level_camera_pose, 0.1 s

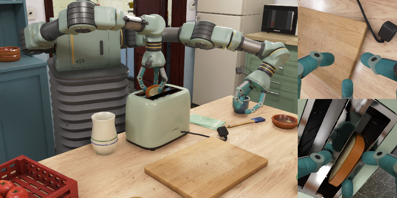R 20 386 1244, 1 100 0, -73 1 68, 48, tips 0 -34 146, 27 16 146, -27 16 146. L 349 432 1155, -56 78 -26, -1 31 95, 43, tips 0 30 147, 26 -15 146, -26 -15 147. Camera 590, 0 33 94, 100 -1 0
R505597561501600500427501568048t500500500i500500500m500500500 L587608539444578474499531595043t500500500i500500500m500500500

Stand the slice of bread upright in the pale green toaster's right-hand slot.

R505597561500600500427500568043t500503500i497498500m503498500 L587608539444578474499531595044
